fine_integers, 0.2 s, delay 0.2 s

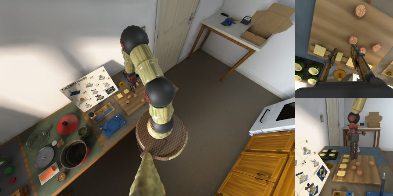R 482 -177 81, 1 0 -100, -29 96 -1, 47. Base. Camera 19 143 986, 28 -33 -90, -75 -66 0
48206,-17695,8109,-4639,30980,-81,4684,0,0,0

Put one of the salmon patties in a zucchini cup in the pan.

44350,-14444,7285,-5483,30877,-81,4686,-12,1,0
